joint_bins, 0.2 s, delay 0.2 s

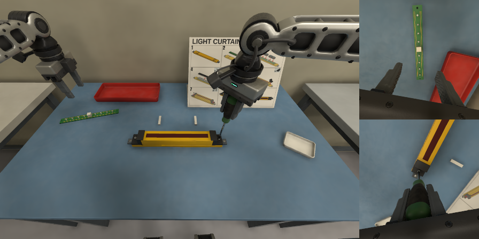R joints 103 45 -101 112 -82 85 119, 407 -166 171, 0 0 -100, 80 59 0, 29. L joints 87 42 -81 52 84 -94 -83, 571 379 152, 0 0 -100, 100 -5 0, 63. Torso joints 460. Base. Head -2 49. Camera 118 -3 471, 66 -3 -75, -4 -100 0

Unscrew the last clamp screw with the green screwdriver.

126 129 130 130 126 129 40 45 128 128 128 128 128 128 128 147 128 128 128 128 128 128
